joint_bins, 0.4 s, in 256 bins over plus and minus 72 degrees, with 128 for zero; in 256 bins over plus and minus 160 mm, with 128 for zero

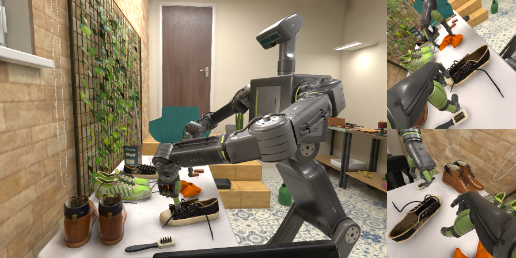R joints 35 56 -59 125 39 -53 61, 407 -122 141, -7 36 -93, 98 21 1, 41, tips 15 7 125, 15 83 126, 6 43 74, -10 40 66, -21 39 60. L joints 71 28 -91 73 115 -61 -62, 468 58 106, -15 1 -99, 12 99 -1, 30, tips 16 -15 109, 16 -76 108, 7 -44 74, -10 -40 66, -21 -39 59. Torso joints 453. Base. Camera 643 811 467, -29 -95 -13, -96 29 2

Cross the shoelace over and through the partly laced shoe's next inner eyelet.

128 128 128 128 128 128 128 49 128 137 128 128 117 128 128 128 128 128 128 128 128 128 128 131 118 123 123 131 98 87 24 129 118 128 129 136 128 128 128 128 128 128 128 128 128 128 127 128 128 128
